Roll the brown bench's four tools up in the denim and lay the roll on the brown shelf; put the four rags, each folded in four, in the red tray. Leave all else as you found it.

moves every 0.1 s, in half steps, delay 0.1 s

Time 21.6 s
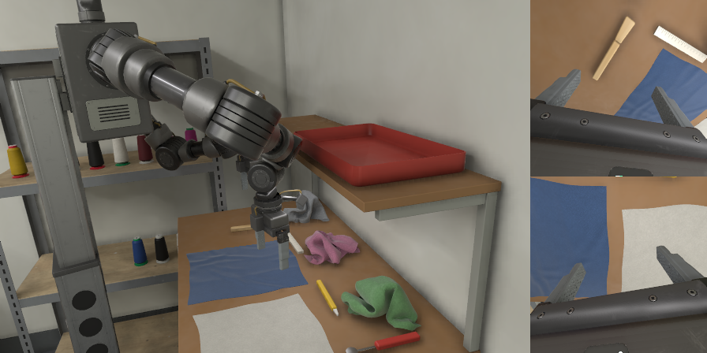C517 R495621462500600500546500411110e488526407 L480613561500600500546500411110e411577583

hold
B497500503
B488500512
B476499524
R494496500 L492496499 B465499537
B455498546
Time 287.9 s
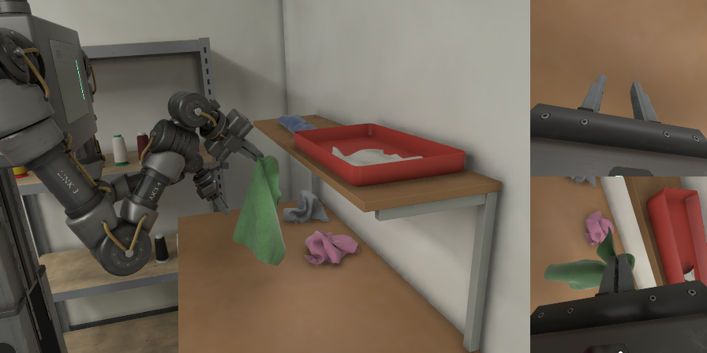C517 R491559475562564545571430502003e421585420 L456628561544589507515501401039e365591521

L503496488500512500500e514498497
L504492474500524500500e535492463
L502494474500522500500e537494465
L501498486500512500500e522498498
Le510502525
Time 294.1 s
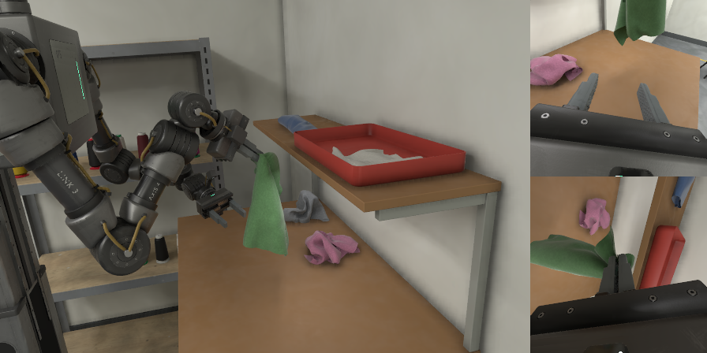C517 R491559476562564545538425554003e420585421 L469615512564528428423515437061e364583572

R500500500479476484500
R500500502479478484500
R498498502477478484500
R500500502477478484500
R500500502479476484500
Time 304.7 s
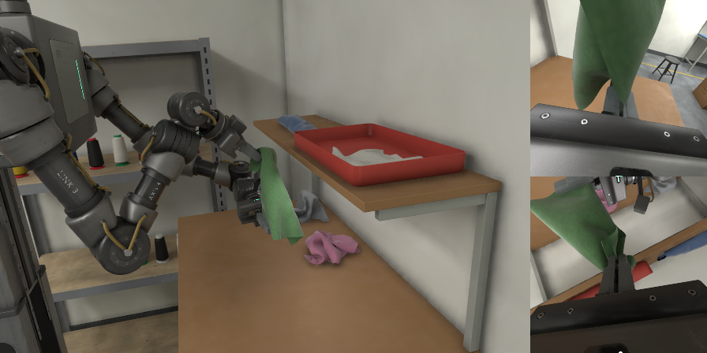C517 R491559477563564544468469590003e420585422 L496605468531518407405502469002e417571540

L498500500500498500500
R498502496498500500500 L495500508504492500500
R494504494498500502500 L489502517508482499500
R493506489498502502500 L480500529512472497500e398566474
R491506489498504504500 L473496534516466495500e386562465
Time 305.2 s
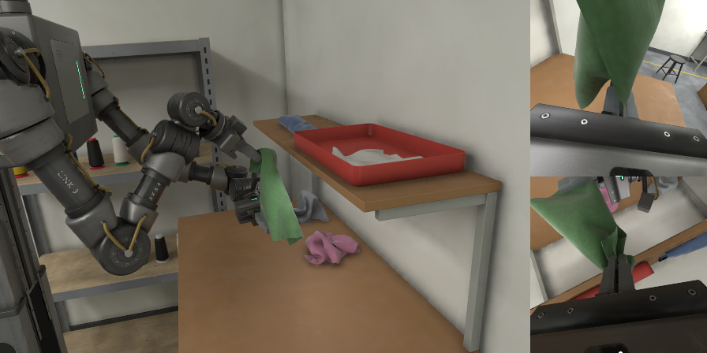C517 R491560477562565544469469590003e419585421 L495605470537521409407503463002e410576535

R491510485498504504500 L473494538521466494500e390550467
R493512485498504504500 L475494538521468494500
R493516487498504504500 L477492540523470494500
R495514490498504504500 L479490540523472494500
R493514489498504504500 L479488539525476494500
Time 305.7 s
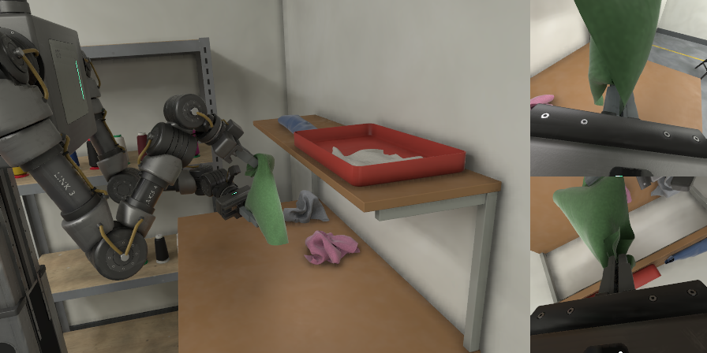C517 R489562473562567540473470591003e419586417 L488604480561533428421516440002e384588528

R493514489500506504500 L479488539525480494500
R493516489500506504500 L479486539526484496500
R495518492500506504500 L481488539526488498500
R494518494500506502500 L483486539526490500500
R494520494500508502500 L483484541528492500500e484502501
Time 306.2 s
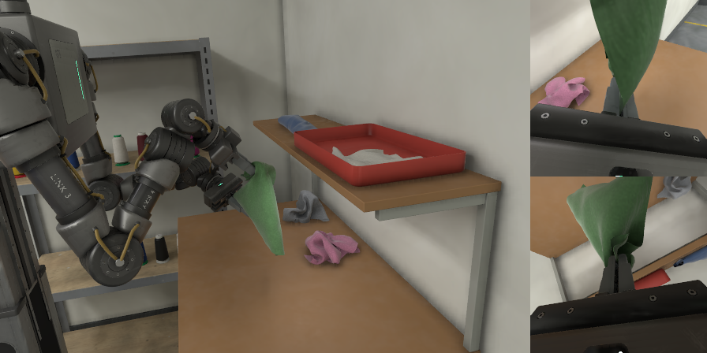C517 R487566471561570537479470593003e418587413 L482601490573544448433534434002e371591525

R492520493502508504500 L485478541530494500500
R493522491502508504500 L485476539532494500500
R494522494502508504500 L485472541534494503500
R494524494502508504500 L483468541534496503500
R494526494504510504500 L485464543536498503500
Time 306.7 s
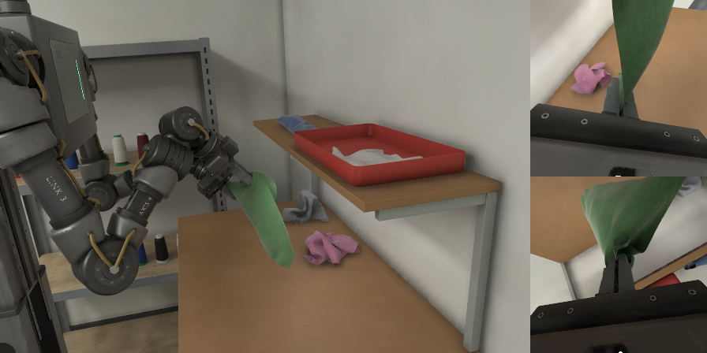C517 R485572469562571533486468594003e418587406 L478595501575557467436550441002e368591527

R494528494504510504500 L487464541536498505500e523498512
R496528494504510504500 L489462541538498505500e534494479
R496528496504510504500 L489460539536498507500e536492451
R496524494502508504500 L491468533530498506500e527492456
R499516492502506502500 L494478524522500506500
